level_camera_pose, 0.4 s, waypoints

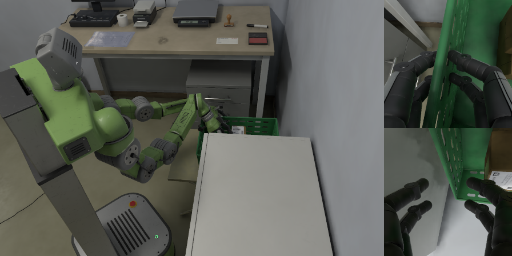R 104 1091 1052, 57 75 -33, 29 20 94, 50, tips 18 -33 147, 18 33 147, -18 33 147, -18 -33 147. L 108 1205 1319, 64 75 16, 3 19 -98, 0, tips 19 6 145, 18 -8 146, -18 -7 146, -18 8 146. Camera 1746, -4 68 73, 100 7 0
R526773513557575467529520594050t500500500i500500500m500500500r500500500 L527801580564575516503519402000t500500500i500500500m500500500r500500500

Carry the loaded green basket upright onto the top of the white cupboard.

L524801588564575517503520402000t500468478i500545463m500544463r500456465
